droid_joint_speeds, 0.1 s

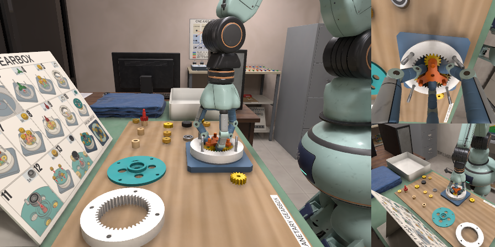R joints -25 15 130 -7 28 -136, 311 155 54, 0 0 -100, -98 22 0, 28, tips 0 -23 145, 19 10 145, -20 9 145. Torso joints 270. Base. Camera 286 726 288, 18 -93 -31, -98 -19 1

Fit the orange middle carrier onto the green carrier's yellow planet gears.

[-0.06, -0.35, -0.06, 0.07, 0.41, -0.02, 0.80, 0.000, 0.000, 0.000, 0.000, 0.000, 0.000, 0.000, 0.000, 0.000, 0.000, 0.000, 0.000, 0.00]
